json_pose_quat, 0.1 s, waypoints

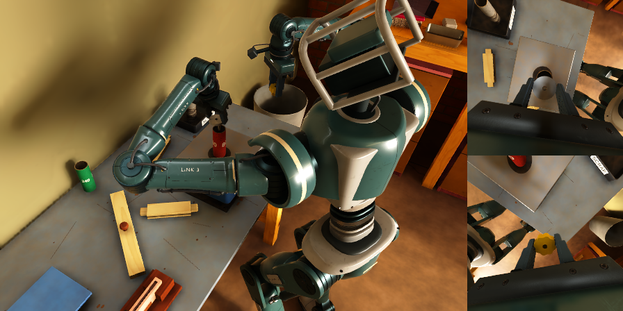R 364 -49 297, 0 1 -100, 97 -24 0, 37. L 374 169 275, 14 -31 -94, -90 -43 0, 45. Base. Camera -364 644 991, 57 -42 -71, -58 -82 2
{"right": {"position": [0.364, -0.049, 0.297], "rotation": [0.002, -0.788, -0.616, -0.003], "gripper": 0.037}, "left": {"position": [0.374, 0.169, 0.275], "rotation": [0.094, 0.832, -0.527, 0.146], "gripper": 0.045}, "base": [0.000, 0.000, 0.000]}

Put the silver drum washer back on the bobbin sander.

{"right": {"position": [0.364, -0.048, 0.298], "gripper": 0.001}, "left": {"position": [0.381, 0.154, 0.261], "rotation": [0.091, 0.834, -0.522, 0.152], "gripper": 0.035}}
